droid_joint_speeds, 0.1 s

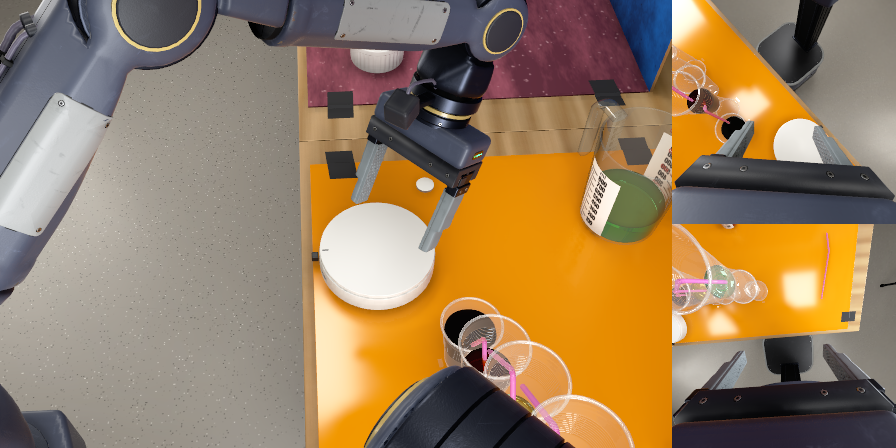R joints -32 34 6 81 -20 79 44, 445 7 1074, 0 0 -100, 0 -100 0, 110. L joints 22 42 -7 62 -5 92 20, 469 406 949, -32 -31 -89, -69 72 0, 84. Torso joints 510. Camera 395 -80 1575, 1 61 -79, 100 -4 -2

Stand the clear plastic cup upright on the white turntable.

[0.00, 0.00, 0.00, 0.00, 0.00, 0.00, 0.00, 0.00, 0.19, 0.70, 0.11, -0.75, 0.73, 0.29, 0.78, 0.24, 0.000]
